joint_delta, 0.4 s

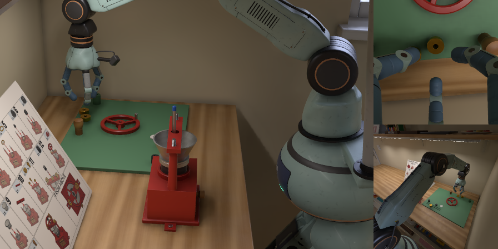R joints 12 44 64 2 64 -64, 606 -127 84, 0 0 -100, 62 79 -1, 44, tips 0 -30 146, 26 15 147, -26 15 147. Torso joints 269. Base. Camera 312 1267 692, 0 -90 -44, -100 -3 4

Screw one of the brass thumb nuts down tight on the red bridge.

R499535517500449500501t500500500i500500500m500500500 B500500500
